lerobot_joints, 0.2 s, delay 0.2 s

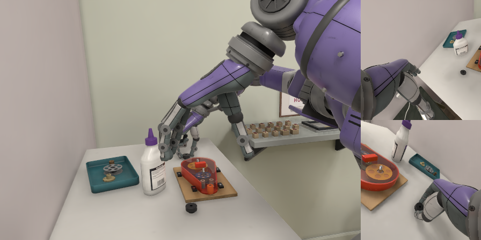R joints 146 71 -117 126 -111 53 -136, 491 -224 918, 0 0 -100, 95 31 0, 11, tips 15 29 124, 15 67 125, 7 43 74, -10 40 66. L joints -43 105 112 117 91 -89 32, 458 285 1108, 0 0 -100, -98 20 0, 96, tips 15 12 123, 21 -106 124, 4 -106 125, -13 -107 122. Torso joints 348. Base. Camera 491 721 1261, 1 -97 -23, -100 0 -5
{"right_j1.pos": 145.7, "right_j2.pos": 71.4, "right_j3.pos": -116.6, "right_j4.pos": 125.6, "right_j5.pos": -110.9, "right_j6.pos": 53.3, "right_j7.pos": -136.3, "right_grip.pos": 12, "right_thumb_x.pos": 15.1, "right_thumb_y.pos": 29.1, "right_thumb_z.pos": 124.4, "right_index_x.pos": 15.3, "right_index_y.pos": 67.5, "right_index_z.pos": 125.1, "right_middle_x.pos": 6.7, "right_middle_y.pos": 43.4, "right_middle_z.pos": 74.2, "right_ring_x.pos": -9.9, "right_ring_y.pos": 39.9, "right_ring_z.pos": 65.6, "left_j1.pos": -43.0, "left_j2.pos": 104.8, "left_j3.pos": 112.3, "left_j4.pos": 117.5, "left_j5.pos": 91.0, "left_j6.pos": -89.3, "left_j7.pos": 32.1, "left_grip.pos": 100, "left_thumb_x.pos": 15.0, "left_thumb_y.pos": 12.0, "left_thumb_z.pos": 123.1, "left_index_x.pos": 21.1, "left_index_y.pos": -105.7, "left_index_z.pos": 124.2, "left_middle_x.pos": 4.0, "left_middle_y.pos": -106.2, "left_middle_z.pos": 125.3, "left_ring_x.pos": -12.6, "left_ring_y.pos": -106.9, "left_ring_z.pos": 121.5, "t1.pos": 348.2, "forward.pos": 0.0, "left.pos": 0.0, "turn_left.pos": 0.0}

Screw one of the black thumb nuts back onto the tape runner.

{"right_j1.pos": 147.2, "right_j2.pos": 71.1, "right_j3.pos": -115.1, "right_j4.pos": 125.6, "right_j5.pos": -107.3, "right_j6.pos": 54.4, "right_j7.pos": -139.2, "right_grip.pos": 0, "right_thumb_x.pos": 16.2, "right_thumb_y.pos": 40.8, "right_thumb_z.pos": 121.0, "right_index_x.pos": 16.5, "right_index_y.pos": 56.7, "right_index_z.pos": 122.9, "right_middle_x.pos": 6.7, "right_middle_y.pos": 43.5, "right_middle_z.pos": 68.7, "right_ring_x.pos": -9.9, "right_ring_y.pos": 40.2, "right_ring_z.pos": 60.4, "left_j1.pos": -43.0, "left_j2.pos": 104.8, "left_j3.pos": 112.3, "left_j4.pos": 117.5, "left_j5.pos": 91.0, "left_j6.pos": -89.3, "left_j7.pos": 32.1, "left_grip.pos": 100, "left_thumb_x.pos": 15.0, "left_thumb_y.pos": 12.0, "left_thumb_z.pos": 123.1, "left_index_x.pos": 21.1, "left_index_y.pos": -105.7, "left_index_z.pos": 124.2, "left_middle_x.pos": 4.0, "left_middle_y.pos": -106.2, "left_middle_z.pos": 125.3, "left_ring_x.pos": -12.6, "left_ring_y.pos": -106.9, "left_ring_z.pos": 121.5, "t1.pos": 348.2, "forward.pos": -0.1, "left.pos": -0.1, "turn_left.pos": 0.0}
